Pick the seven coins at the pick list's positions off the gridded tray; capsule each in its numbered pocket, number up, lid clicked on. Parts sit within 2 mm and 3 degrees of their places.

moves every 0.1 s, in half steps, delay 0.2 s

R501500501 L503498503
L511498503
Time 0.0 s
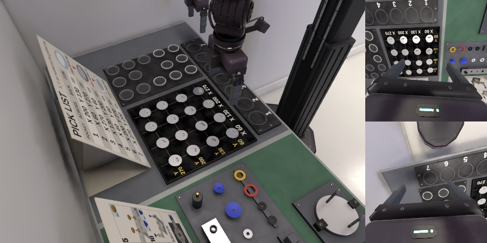C552 R511659498500600500536500407110e593614526 L524630381500600500536500407110e591533364

L525498506
R503498503 L553498513
L586498518
L596498517
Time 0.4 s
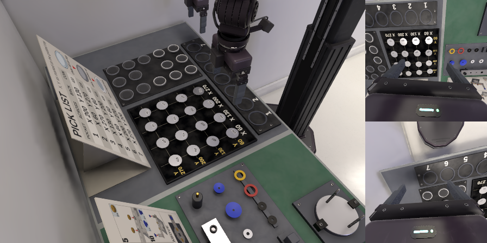C552 R511659498500600500536500407110e593614527 L528630381500600500536500407110e593534363

L584498517
L559498513e543498490
L529498508
L510500505
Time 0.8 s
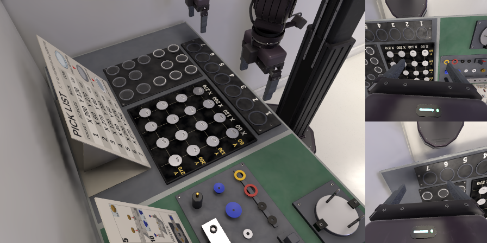C552 R512659497500600500536500407110e593614526 L547630384500600500536500407110e609535357

hold
hold
hold
hold
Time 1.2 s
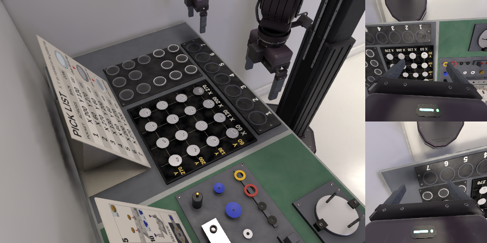C552 R511659498500600500536500407110e593614526 L549630385500600500536500407110e612534357

hold
L501496504
L501496507
hold
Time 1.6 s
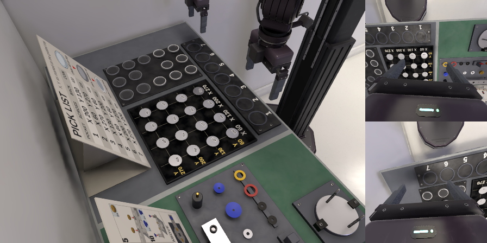C552 R512659498500600500536500407110e593614526 L550630385500600500536500407110e612534357

hold
hold
B502502501
B508509503
B515518506
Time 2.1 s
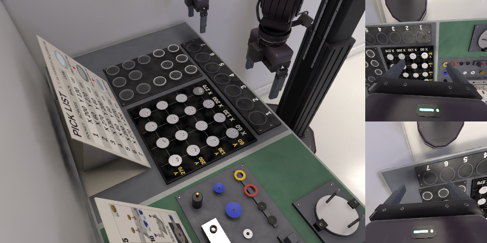C552 R511659498500600500536500407110e593614526 L550630385500600500536500407110e612534357

L499502493 B523526508
B529533511
B534540513
B538544515
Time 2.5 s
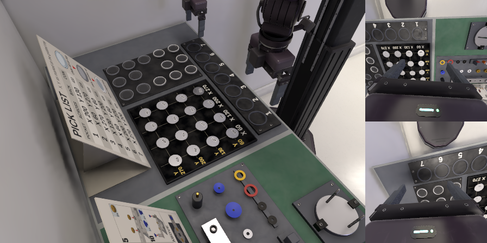C552 R508659488500600500537500407110e589614517 L548629377500600500537500407110e611534348

B541547516
B541548516
B541548515
B539546515
